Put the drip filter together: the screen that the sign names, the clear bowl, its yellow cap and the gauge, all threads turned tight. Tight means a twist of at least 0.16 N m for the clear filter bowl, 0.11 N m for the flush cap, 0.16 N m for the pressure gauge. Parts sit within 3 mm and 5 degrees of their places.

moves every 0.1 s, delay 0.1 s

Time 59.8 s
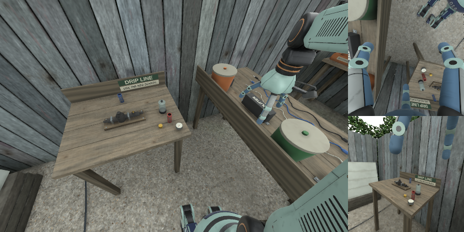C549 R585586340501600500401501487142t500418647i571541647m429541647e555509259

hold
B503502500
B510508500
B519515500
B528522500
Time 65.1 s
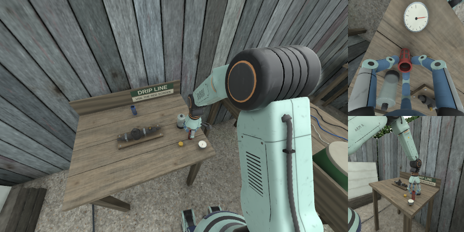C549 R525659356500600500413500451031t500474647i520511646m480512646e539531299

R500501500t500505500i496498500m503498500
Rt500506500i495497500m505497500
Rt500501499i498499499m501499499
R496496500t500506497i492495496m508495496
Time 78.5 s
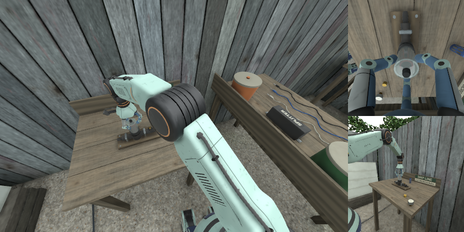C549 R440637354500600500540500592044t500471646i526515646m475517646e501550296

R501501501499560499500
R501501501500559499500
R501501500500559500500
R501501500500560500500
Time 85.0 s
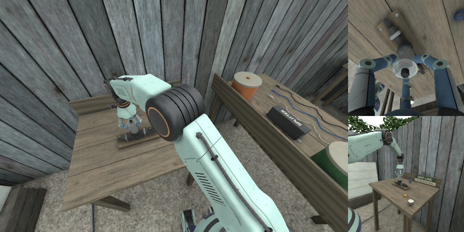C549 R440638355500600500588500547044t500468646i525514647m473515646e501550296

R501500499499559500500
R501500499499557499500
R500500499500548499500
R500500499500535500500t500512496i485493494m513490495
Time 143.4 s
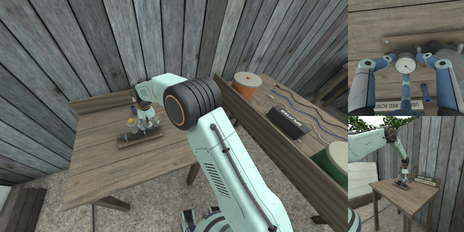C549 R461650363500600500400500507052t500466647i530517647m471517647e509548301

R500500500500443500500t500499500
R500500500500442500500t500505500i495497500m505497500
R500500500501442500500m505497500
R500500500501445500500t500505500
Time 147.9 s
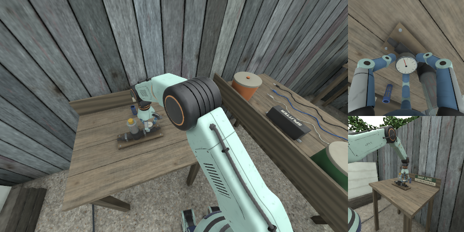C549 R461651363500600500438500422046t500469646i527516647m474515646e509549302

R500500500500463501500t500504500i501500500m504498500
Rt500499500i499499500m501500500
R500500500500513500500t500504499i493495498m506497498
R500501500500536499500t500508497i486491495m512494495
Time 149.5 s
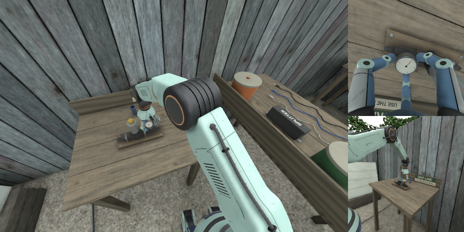C549 R461651363500600500411500454052t500466646i530517647m471517646e509549302

R500500500501442501500i495498500
R500500500500446500500t500504500i495498500
R500500500500463500500t500506500i498499500m505497500
Rt500506500i500499500m501499500
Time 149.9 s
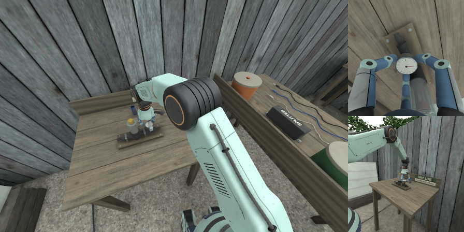C549 R461651363500600500455500411045t500470647i527516647m474515647e509549302

R500500500500514500500t500503499i495497498m504498498
R500500500500536500500t500507497i489493496m510494496
R500500500500549500500t500508496i487492495m512492495
R500500500500556500500t500510496i486492495m513492495
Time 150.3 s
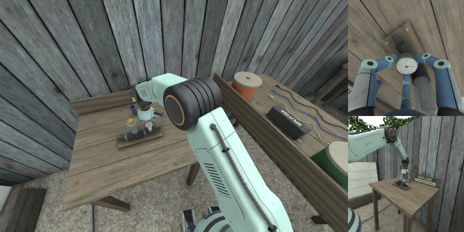C549 R461651363500600500422500438043t500471647i526515647m475515647e509548301

R500500500499558500500t500511496i485492494m514492494
R500500500499558500500t500509497i488494496m511494496
R499500500499554500500t500503499i496498499m504498499
R499499500500544500500t500499500i501501500m499501500
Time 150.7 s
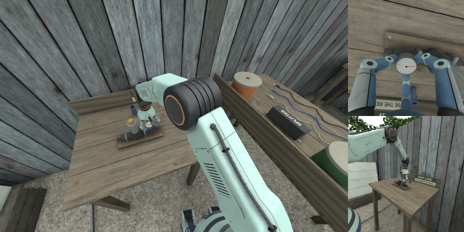C549 R461651363500600500403500525043t500470647i527514647m475514647e509549302

R500499500500516500500t500497500i503502500m497502500
R500500500500486500500t500495500i504503500m495503500
R500500500500462500500t500495500i504503500m494503500
R500500500500448500500i502502500m496502500
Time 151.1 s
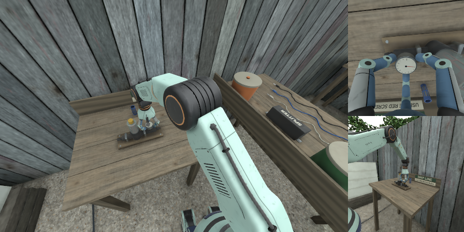C549 R461651363500600500400500507053t500465647i530517647m471517647e509548302

R500500500501443500500t500499500
R500500500501442500500t500505500i495498500m505497500
R500500500500442500500m505497500
R500500500500446500500t500505500i495497500
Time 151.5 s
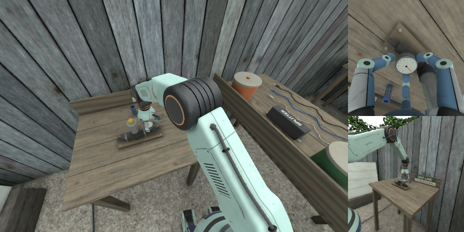C549 R461651363500600500430500429049t500468647i528516647m472516647e509549302

R500501500500463500500t500505500i495497500m505497500
Rt500505500i500499500m505497500
R500500500500513500500t500501499i498498499m501500499
R500500500500536500500t500505498i492495497m507497497
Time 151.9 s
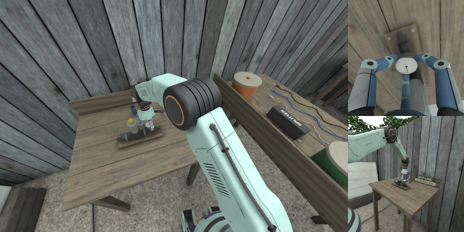C549 R461651363500600500449500414044t500471647i528516647m475515647e509549302

R500501500500550500500t500510496i485492494m512493495
R500500500500555500500t500513496i482491493m515490494
R500500500500558500500
R500500500499558500500t500509497i487493496m511493496
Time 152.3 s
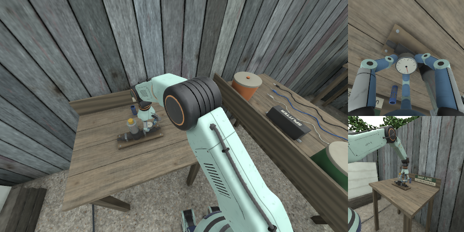C549 R461651363500600500403500477042t500471646i526515646m476514646e509548301

R500500500499553500500t500503499i496498499m504498499
R500500500500544500500t500499500i501501500m499501500
R499500500500517500500t500497500i503502500m497502500
R499500500500486500500t500495500i504503500m496503500
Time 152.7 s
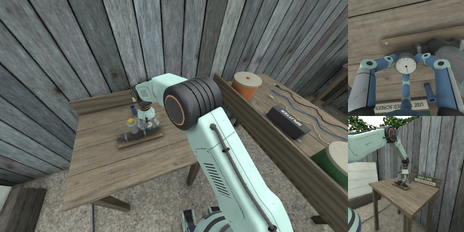C549 R461651363500600500406500533046t500469647i528516647m474515646e509548302

R500500500500462500500
R500500500500448500500i502501500m497502500
R500500500500443500500
R500500500500441500500t500505500i495497500m504497500
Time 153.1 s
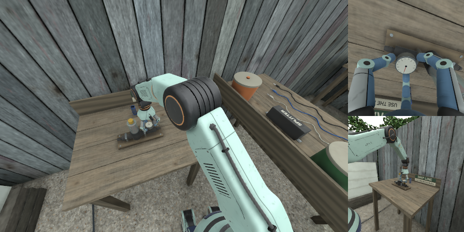C549 R461651363500600500406500465054t500465647i530517647m470517646e509549302

R500500500501442500500m504497500
R500500500501445501500t500505500i495497500
R500500500500463500500t500505500i499500500m504498500
R500500500500483500500t500501500m504498500
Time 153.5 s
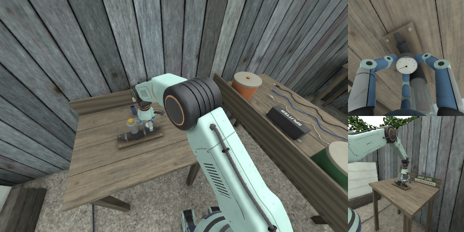C549 R461651363500600500457500410045t500470647i527517647m474515647e509549302

R500500500500494500500t500503499i495496498m503498499
Rt500507497i488492495m508495496
Rt500512496i483489493m514492494
Rt500513495m516492493
R500500500500503500500
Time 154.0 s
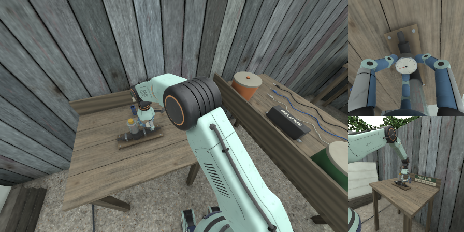C549 R461651363500600500459500409042t500471646i525516646m475514646e509549302

R500500500500519500500
R500500500500538500500
R500500500500550500500m514492494
R500500500500555500500
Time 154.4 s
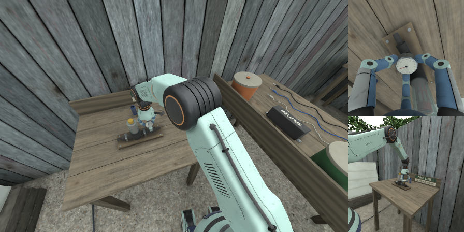C549 R461651363500600500428500431042t500471646i526515646m476514646e509548301

R500500500499557500500
R500500500499558500500t500509497i488492495m511494496
R500500500500554500500t500503499i496497499m504498499
R500500500500544500500t500499500i501501500m499501500
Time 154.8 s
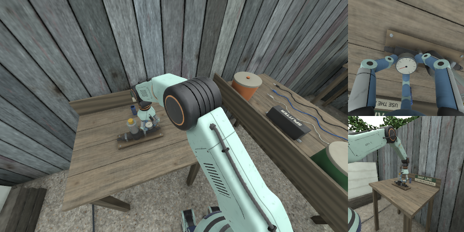C549 R461651363500600500400500508042t500471646i526515646m476514646e509548301

R499500500500516500500t500497500i502502500m497502500
R499500500500486500500t500496500i504503500m496502500
R500500500500462500500
R500500500500448500500t500498500
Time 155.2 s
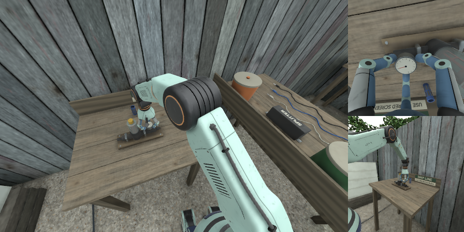C549 R461651363500600500401500517050t500467647i529517647m473516646e509549302

R500500500500442500500m498501500
R500500500500441500500t500505500i495497500m503498500
R500500500500442500500t500505500i495497500
R500500500501446500500t500505500
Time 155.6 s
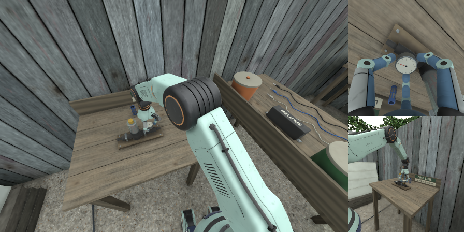C549 R461651363500600500423500436049t500468647i529517647m472516646e509549302

R500500500501463500500t500505500m504498500
R500500500500482500500t500499500i500499500
Rt500503499i496497498m503499499
Rt500507497i490493496m508496497
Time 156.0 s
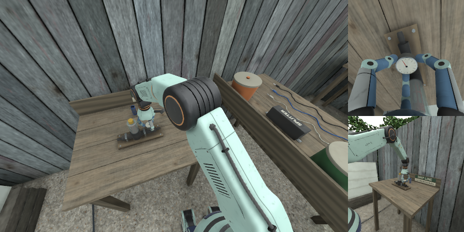C549 R461651363500600500459500409045t500470647i527516647m474514647e509549302

Rt500512496i484490494m513493495
Rt500513495i484490493m515492494
R500500500500501500500t500512496i484490494
R500500500500510500500
R500499500500520500500
